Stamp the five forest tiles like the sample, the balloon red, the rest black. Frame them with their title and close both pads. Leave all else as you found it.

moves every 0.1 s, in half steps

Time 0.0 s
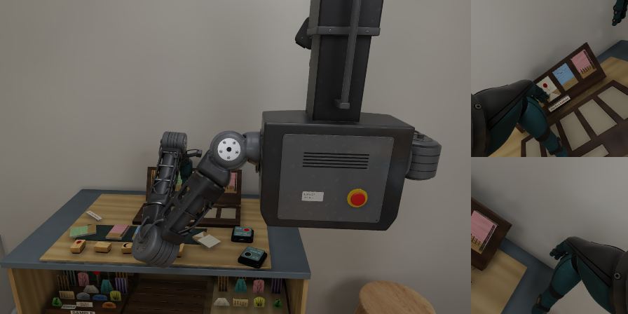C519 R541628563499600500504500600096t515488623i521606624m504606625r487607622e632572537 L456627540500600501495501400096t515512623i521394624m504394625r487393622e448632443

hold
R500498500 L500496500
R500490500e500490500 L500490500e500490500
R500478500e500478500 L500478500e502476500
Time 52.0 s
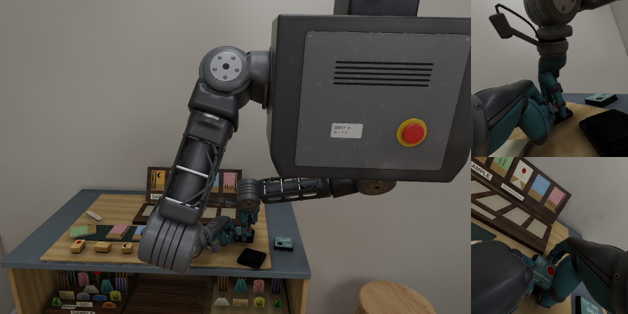C519 R511655503499600501515499599073t515503624i524590626m507591626r490540566e593580455 L503655493554573542475561425000t521456580i517453624m506457574r490460566e471587382

R500506500e495492509
R500504502
hold
hold
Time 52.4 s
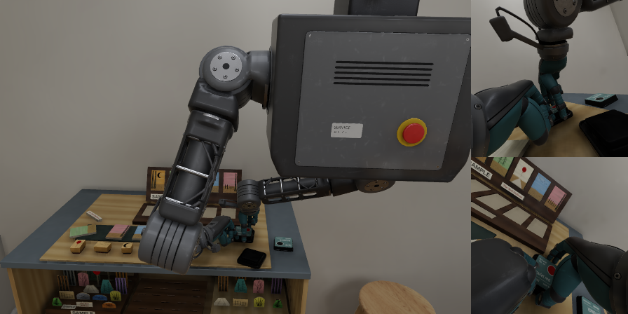C519 R511655503499600501515499599073t515503624i524590626m507591626r490540566e593579457 L503655493554573542475561425000t521456580i517453624m506457574r490460566e471587382

hold
hold
Rt500512500i500489500m500488500
R500502498
Rt500502500i500499500m500497500
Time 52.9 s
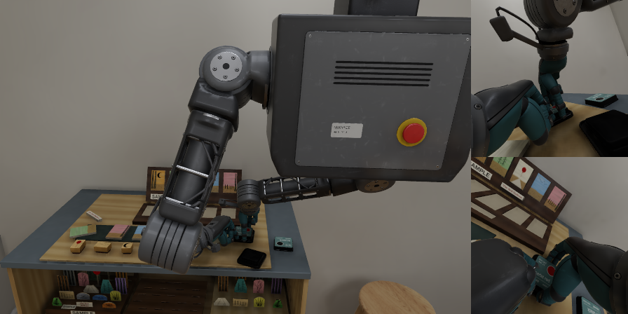C519 R511655503499600501515499599063t515507624i524584626m507586626r490540566e593579457 L503655494554573542475561425000t521456580i517453624m506457574r490460566e471587382

R500504498t500509500i499500500m500497499r500500499
Rt501512500i499497500m500495499r500500498
Rt501513500i499495500m500494499r500500497
Ri500494500m500492499 L502506502
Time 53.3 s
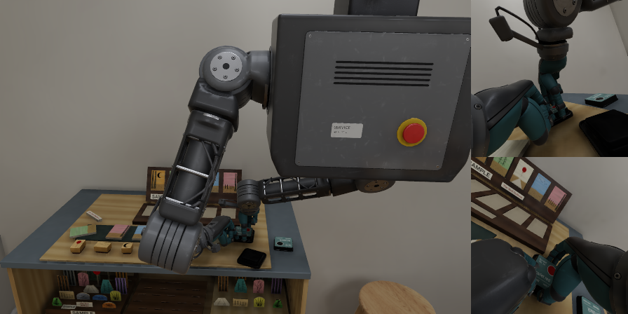C519 R511655503499600501515499599063t515509625i524585626m506587626r490540564e593579457 L503655493554573542475561425000t521456580i517453624m506457574r490460566e471587382

Rt501514499i500494500 L503510504500500502500
Rt501515499i500493500m500491499 L503516504
L500516502
Rt501517498i499492499m500489498r500501499 L500518502
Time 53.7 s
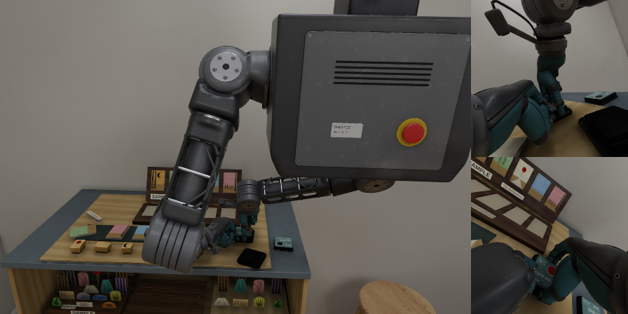C519 R511655503499600501515499599062t515509624i524585626m506587626r490540563e593579457 L503657494554573542475562426000t521456580i517454624m506457574r490460566e472588383

Rt501519498 L500522502i500498501
hold
R502502498t502521498i499491500m500487498r500500499 L500522498i499497501
R502494498
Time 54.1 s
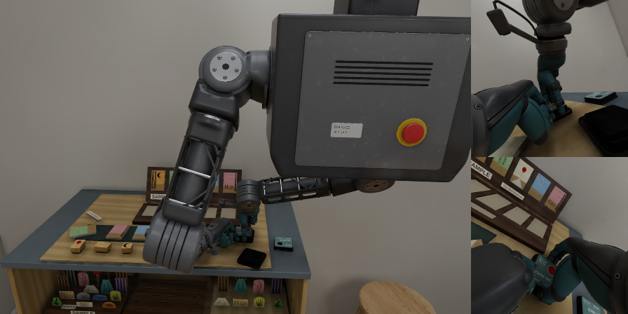C519 R511655503499600501515499599062t515510624i523585625m506587625r490541562e593579456 L503657494555572542475562426000t521456580i517452625m506457574r490460566e473588383

R502486498t502523498i500489500m500486498
R500478500t501523497i499488499m499485497
R498472500t500524496i499487499m499484497
R498470502498500500500t500526496i499486499m499483497r500500499
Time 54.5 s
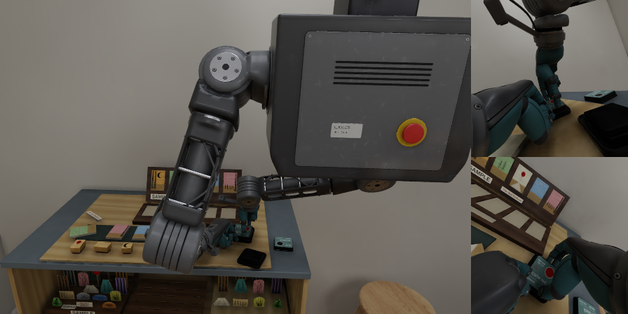C519 R511651503499600502515499599039t516525623i523580625m506578624r490541561e594579457 L503658494554573542475562426000t521456580i517452625m506457574r490460566e473589383

R502482500t501525494i499484498m500486497
R501492496t499485502i501500500m501503502r500499505
Ri501503501
Rm501507503 Li499497501
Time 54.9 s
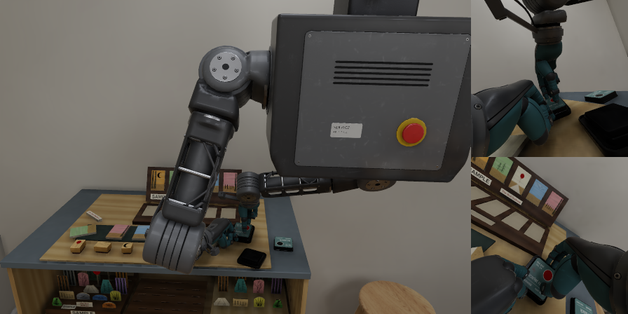C519 R511650503499600500516500599045t515519624i524580626m506578625r490540566e595579458 L503657494554573542475562426000t521456580i517453624m506457574r490460566e473589383

R502500498t500493501
hold
Rm500499499 L502500500500500500500
Ri500497499m499498499
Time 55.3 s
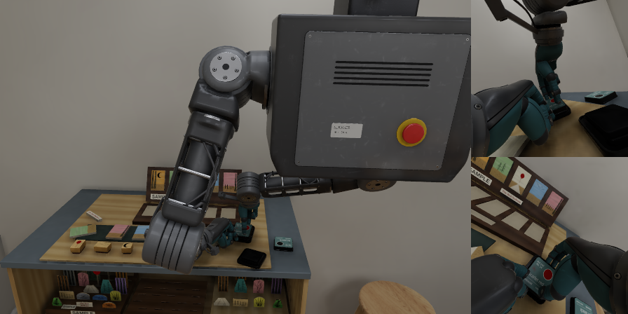C519 R511650502499600500515500599050t515515624i524581626m507580626r490540566e595579458 L503656493554572542475562426000t521456580i517451625m506457574r490460566e472588383

Ri500497499
Ri500496499
hold
Rt500497500i500499500m500502500
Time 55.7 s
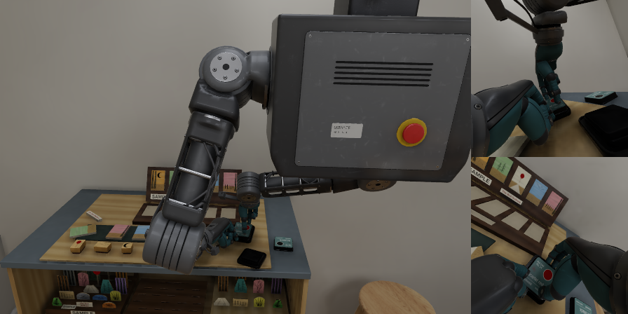C519 R511649503499600500515500599049t515515624i524579625m506579626r490540566e595579458 L503657494554572542475562426000t521456580i517452625m506457574r490460566e472588383

R500504500t500487500i500511500m500512500 L502502502
R500506500t500488500i500513500 L502500502
R500506500i500512500 L502496500
R500504500i500503500 L501494496
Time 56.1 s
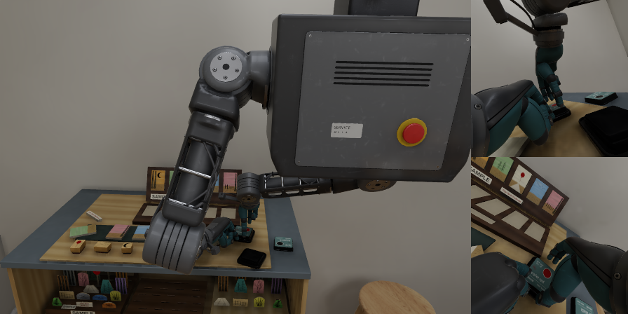C519 R511650503499600500515500599073t515504624i524593625m506590626r490540566e594579458 L503656494554572542475562426000t521456580i517450625m506457574r490460566e472588383

R500506500 L499492494
R500506500 L499492494i500501500
Li500502499
L500498498
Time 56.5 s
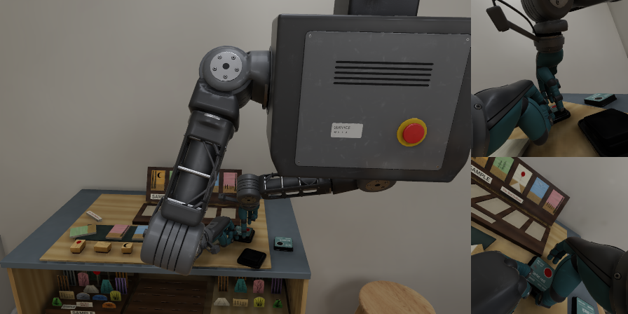C519 R511651503499600500515500599073t515503624i524591625m506591626r490540566e594579458 L503655493554573542475562426000t521456580i517452624m506457574r490460566e472587381

hold
Li500501500
hold
Li500501500
Li500499500
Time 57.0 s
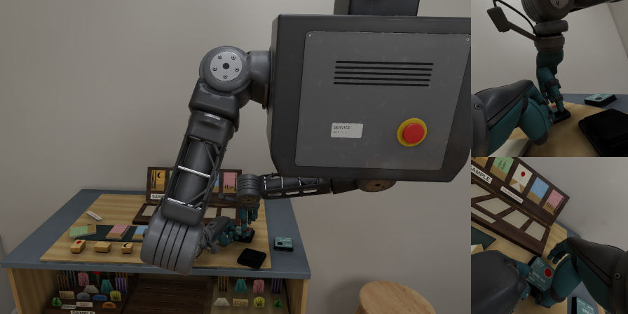C519 R511651503499600500515500599073t515503624i524591625m506591626r490540566e594579458 L503655493554572542475562426000t521456580i517453624m506457574r490460566e472587381

Li500499500
hold
hold
Li500498501
L500500498
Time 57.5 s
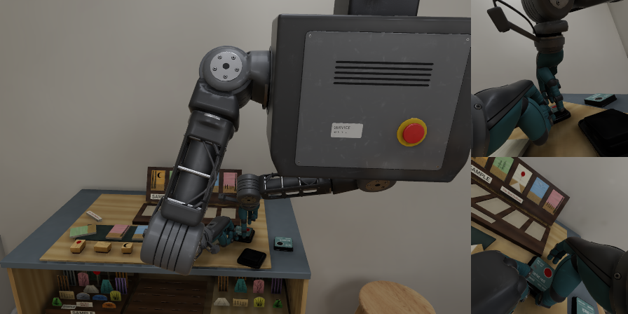C519 R511651503499600500515500599073t515503624i524591625m506591626r490540566e594579458 L503655493554572542475562426000t521456580i518454624m506457574r490460566e472587381

hold
hold
hold
hold
Re499486518
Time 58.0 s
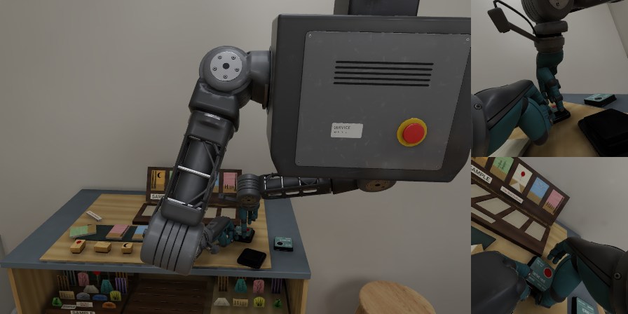C519 R511651502499600500515500599073t515503624i524591625m506591626r490540566e594579458 L503655492554572542475562426000t521456580i518452624m506457574r490460566e472587381

Re496474531
R501500504e495466535
R502502502i500499500e494468531
R500504502500504500500 L500500502500502500500
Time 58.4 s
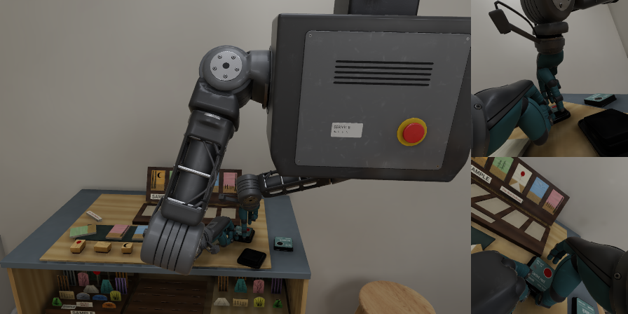C519 R511651503499600501516499599073t515503624i524591625m506591626r490540566e593573464 L503655492554572542475562426000t521456580i518452624m506457574r490460566e472587381

R500506500500506500500 L499500506500506500500
R498512500500508500500e488510484 L495500509500510500500
R498516502500508500500e483514478 L493502509498512500500
R498518500500506500500e483508482 L493502509498512500500
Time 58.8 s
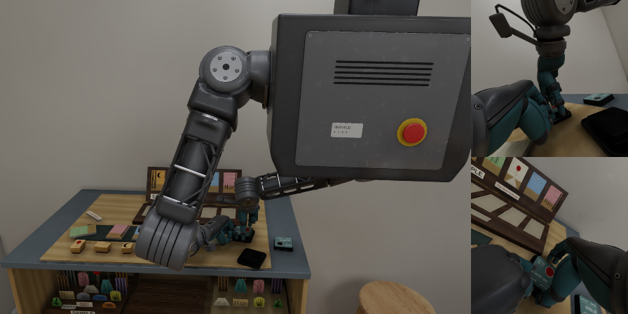C519 R511654503499600500521500598073t515503624i524591625m506591626r490540566e591574462 L502655494557573538470562427000t521456580i518452624m506457574r490460566e469588385

R498516500e487500494 L493502509500512500500
R500512502e492498501 L497508507
L501512504500504500500
Rt500501500 L503516504
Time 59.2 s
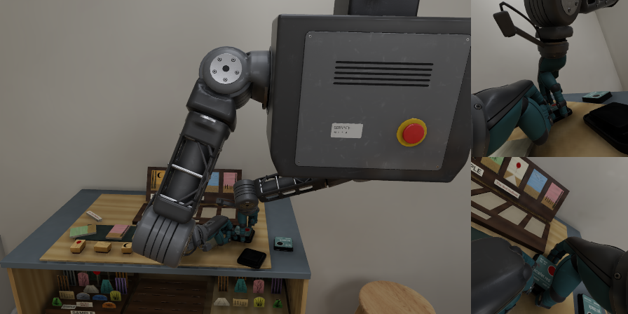C519 R510656503499600501522499598074t515502624i524591625m506591626r490540566e589574461 L502656495559573535466562429000t521456580i518452625m506457574r490460566e467589388

L501514506
Rt500502500 L501512504i499500500
Li499499500
Ri499499500
Li499498501
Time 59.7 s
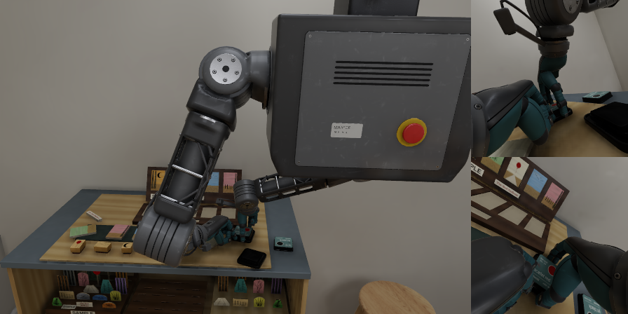C519 R510656503499600501522500598073t515503624i524591625m506591626r490540566e589574461 L502657496560572535466562429000t521456580i518454624m506457574r490460566e467589390

Rm500495499
Rm500488499 Li499497501
Rt501509501i500495501m500497500 L500514502
Ri500496500r500500499 L502516502
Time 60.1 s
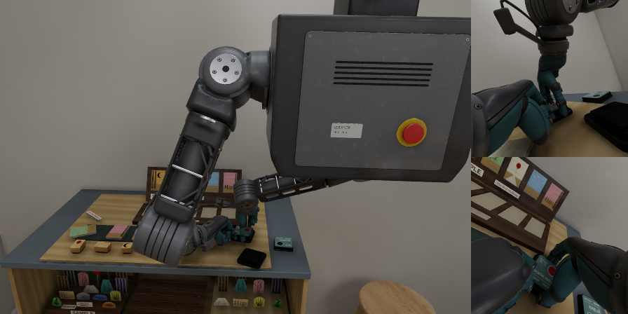C519 R510656503499600501521499598069t515504624i523589626m506587625r490540566e589574461 L502657496560572535466562429000t521456580i517453624m506457574r490460566e467589390

Rt500510500i500496500m501500500r500500498 Li499497501
Rt500509500i500496500m500498500 L502518502
Rt501510500i500496500m500497500r500500498
Rt501511500i500494500m500495500 L503520504i499497501
hold
Rt501513499i500493500m500493499r500501499
R504502499
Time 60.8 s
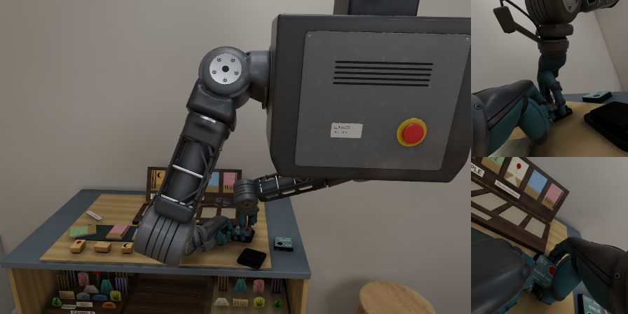C519 R510655503499600501522500598063t515509625i523586625m506587625r490540563e589574461 L502657496560572535466563430000t521456580i517453624m506457574r490460566e467589390

R504496499t501515499i500492500m500491499
R502488500t501517499i500491500m500490499r500500499e506504497 Li499496501
R502480500e508506497
R500472500t500519498i499490500m500488499e510506499
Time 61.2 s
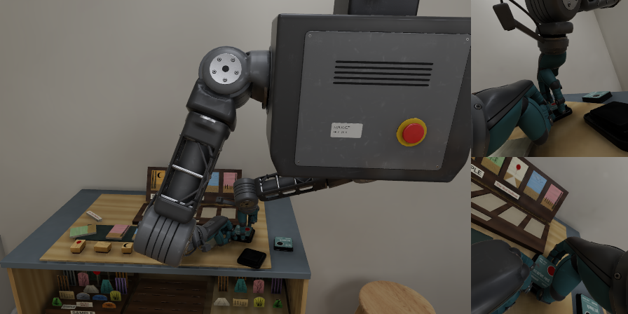C519 R510654503499600501522499598062t516510625i524586626m506588625r490541562e590575461 L502657495560572535466562430000t521456580i517453624m506457574r490460566e467589390

R502472502e510506501 L503520504
R504482499t501518496i499486498m500489498e510506499 Li499496501
R503492493t499490501i500497500m500500501r500499504e504504497
Re502504498 Li499495502
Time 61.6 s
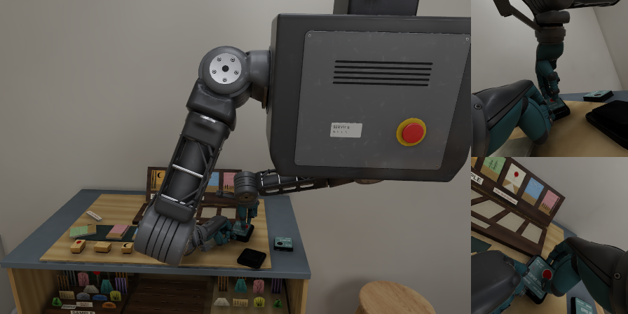C519 R510649504499600501522499598034t516529622i523579625m506576624r490541563e592575461 L501657496560572535466563430000t521456580i517452624m506457574r490460566e467589390

Ri500499500m500503501
Li499496501
Ri500495499
R504500499500500500500 L504500499500500500500i499496501
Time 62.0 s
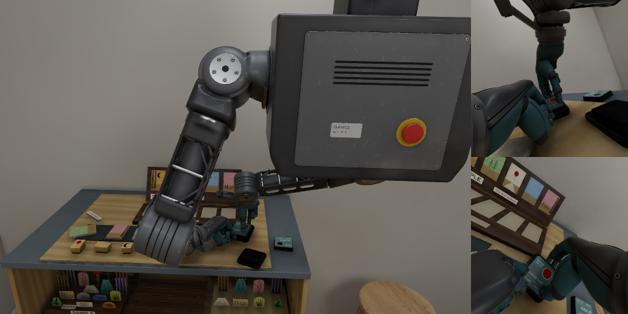C519 R510649503499600501522499598050t514515624i524581625m507579626r490540566e592576461 L501657496560572536466563430000t521456580i517450625m506457574r490460566e467589390

Ri500494500 Li499498501
Ri500494500m500499500 Li499499500
hold
Li499499500
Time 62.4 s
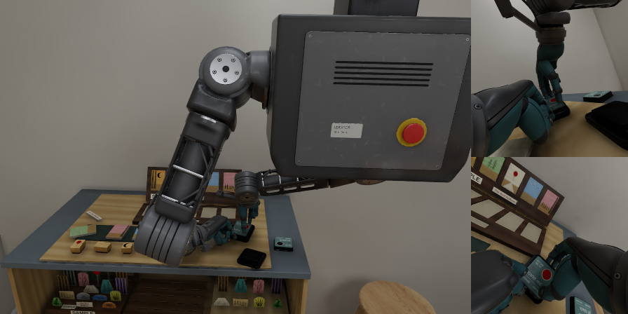C519 R511649504499600501522499598049t515515624i524579625m506578625r490540566e593576461 L501657496560572536466563430000t521456580i517451625m506457574r490460566e467589390

R500504498t500493500i500503500m500508500 Li499497501
R500506498501502504500t500487500i500512500m500517499 Li499496501
R499510496501506508500i500513500m500518499e506514487 L500504498
R502512498501508510500i500511500m500508500e509520480 L499504496i499498500
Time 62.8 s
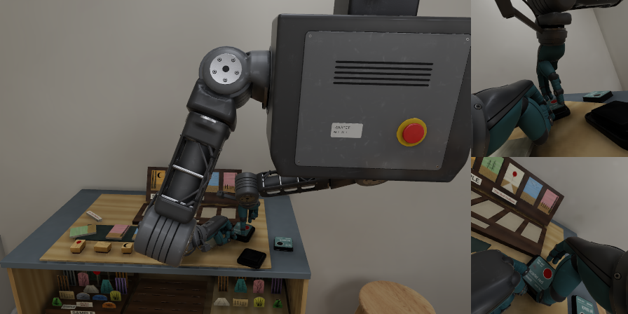C519 R511650503497600502524499597071t514505625i524589626m507593625r490540566e593577460 L501657496560572536466563430000t521456580i517451625m506457574r490460566e467589390

R504516497502510512500i500504500m500500501e511520480 L499502496
R502516498504510514500i499500500m500497501 L499500496i499497501
R502516498504510516500i500498500 L499500496
R502516498504510514500 Li499498501
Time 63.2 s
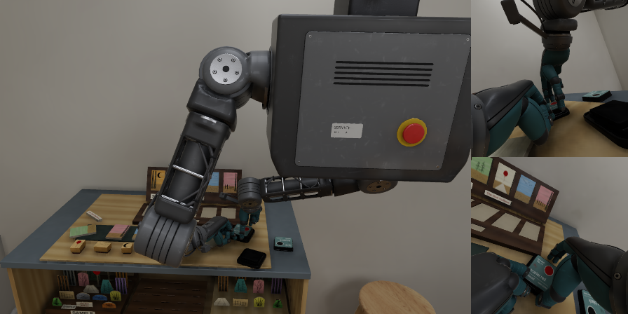C519 R511653503488599504530500595076t514502624i524592626m507593626r490540566e595580456 L501657495560572535466562430000t521456580i517450625m506457574r490460566e467589389

R504516497504510514500 L498498498
R502512498503508510500 L493490497i500501500
R502508498503506508500 L489480492
L484470490i500503499
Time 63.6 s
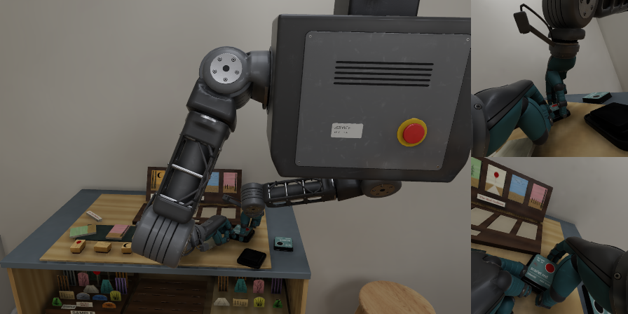C519 R511655503481598508536500593075t514502624i524592626m507593626r490540566e596582455 L500655494560572535466563430000t521456580i517450625m506457574r490460566e466588388

L482468490496498501500
Rm499498500 L489476495490494499500i500501500
L496486503484488500500
R500502500m499498499 L503492510478484499500
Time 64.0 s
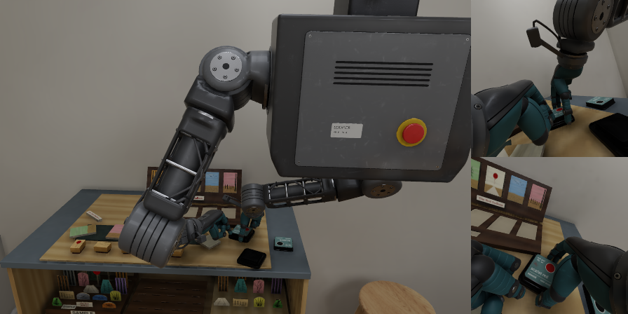C519 R511655503480598508536499593075t514502624i524592626m506593625r490540566e597582455 L497650493558575533469558424000t521456580i517452624m506457574r490460566e462584384

L504494514471482498500e452474503
L502494514469482498500
L502492514469482496500
Rm500499501 L504492516469480492500
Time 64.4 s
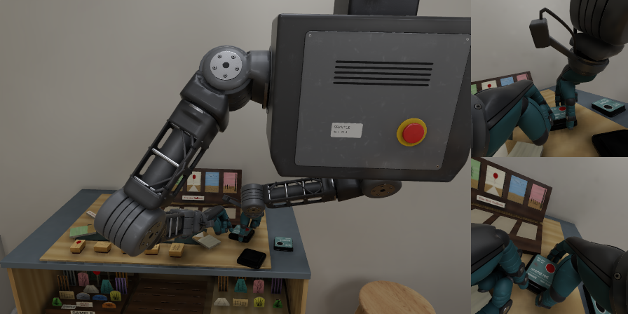C519 R511656503480598508536499593075t514502624i524592626m506592624r490540566e596582455 L498649496555580524480540411000t521456580i517452625m506457574r490460566e450578386

L505492518468480490500
L505494518470482488500
L502494516472484486500
L500494514471484484500
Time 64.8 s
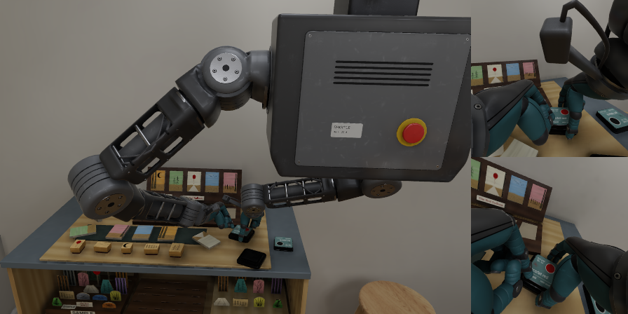C519 R511655503480598508536499593075t514502624i524592626m506592625r490540566e596582455 L499647499559579514495521402000t521456580i517452625m506457574r490460566e432567402

L498494514473484484500
Rm500499500 L496496513478486485500
L501498508484490486500
Rm501499500 L503498506488494490500
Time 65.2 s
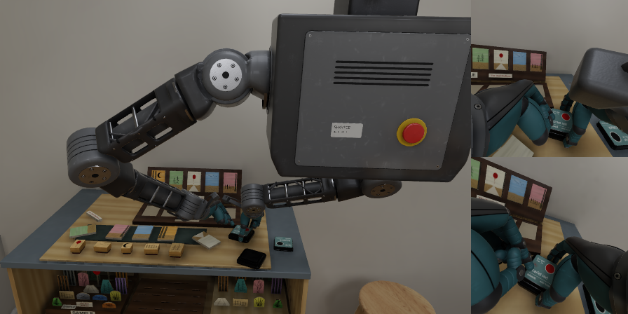C519 R511656503480598508536499593075t514502624i524592626m506592625r490540566e596582455 L499646501566574507506505400000t521456580i517452625m506457574r490460566e425559415

L503498504493496493500
L500500502
hold
hold
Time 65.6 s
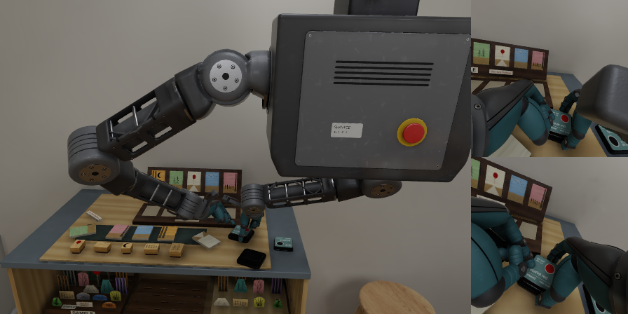C519 R511656503480598508536500593075t514502624i524592626m507591625r490540566e596582455 L500646501569573506508501400000t521456580i517452625m506457574r490460566e425558416

hold
Rm499500501 Li500499500
L500500500t500500509i499490503
Lt498509529i497470504
Lt496533542i498459502
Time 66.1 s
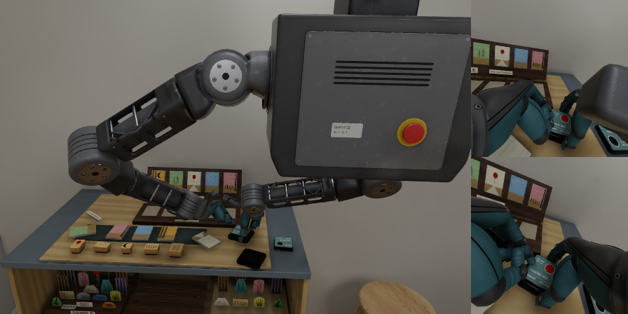C519 R511656503480598508536500593075t514502624i524592626m506592626r490540566e596582455 L500646501568573506508501400000t521456592i516441627m506457574r490460566e425558416

Lt495551533i499454497
Rm500500499 Lt496544515
Lt498527500i500480495
Lt499511498
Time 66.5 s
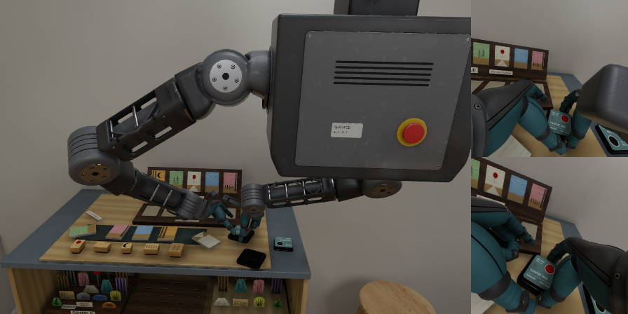C519 R511656503480598508536500593075t514502624i524592626m506592625r490540566e596582455 L499646501568573506508501400065t515507625i515398625m506457574r490460566e425558416

hold
hold
hold
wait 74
Rt501504500i500497500m500496500 Lt500494501i500503500
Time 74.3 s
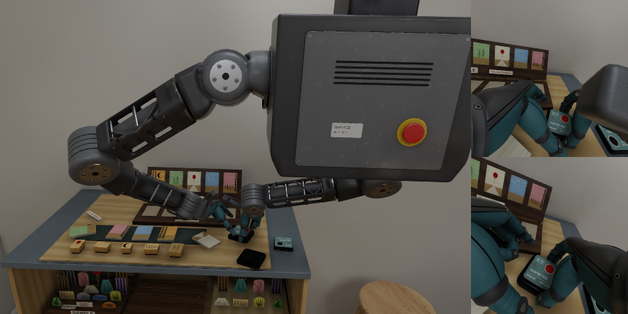C519 R511656503480598508536500593075t514502624i524592626m506592625r490540566e596582455 L500646501568573506508501400070t515512623i515398625m506457574r490460566e425558416

Rt501505500i500496500m500495500 Lt500483501i500511500
Ri500496500m500495500 Lt500484501i500510500
Rt500499500i500496500m500501500 Lt500492500i500507499
Ri500496500m500501500 Lt500496500
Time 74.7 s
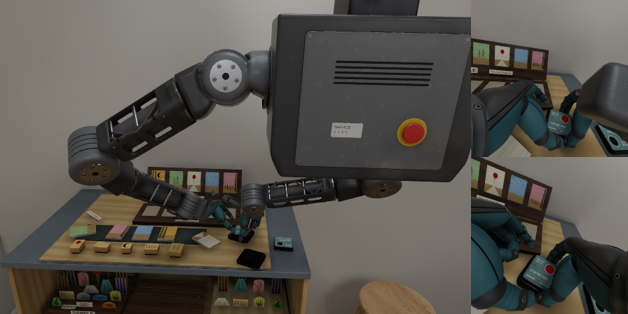C519 R511656503480598508536500593069t515504624i524586626m506590625r490540566e596582455 L500646501568573506508501400048t515496624i515410625m506457574r490460566e425558416

Ri500496500 Lt500495500i500502500
Rt500502500i499500500m500499500 Lt500489500i500508500m500500498r500500498
Rt500511500i499496500m500495500r500500499 Lt500499500i500501500m501500500r500501500
Rt501520499i499492499m500491499r500500497 Lt500503500i500499500m500500501r500500501
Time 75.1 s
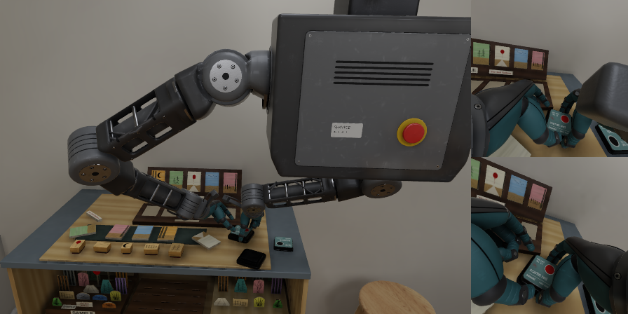C519 R511655503480598508536500593065t515507624i523585626m506589625r490540565e596582455 L499646501568573506508501400040t515490624i515414626m507457573r490460566e425558416

Rt501523499i499490500m500489499 Lm500500501r500500501
Ri500490499r500500497
Rt501523497i500486499m500489499r500500497
Rt501522497
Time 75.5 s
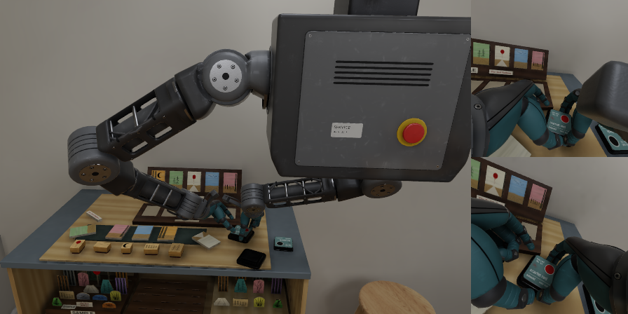C519 R511655503480598508536500593062t515509625i524584625m507587625r490540561e596582455 L499646501568573506508501400045t515494624i515412626m506457574r490460566e425558416

Rr500500497
Ri499487499m499489499r500501497
R500500500
R502496500500496500500
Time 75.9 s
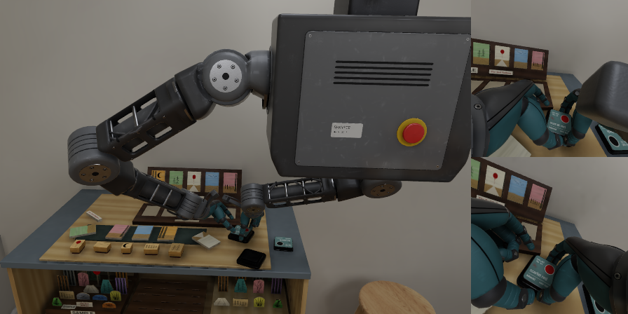C519 R511655503480598508536500593062t515509624i524584626m507587625r490541558e596582455 L499646501568573506508501400045t515494624i515412626m506457574r490460566e425558416

R504496499500490500500r500501498 L504504499
R506498497500484500500 L508508501500502500500
R508500497498478500500 L512514500
R507500495498472500500r500502499 L514516500500502502500
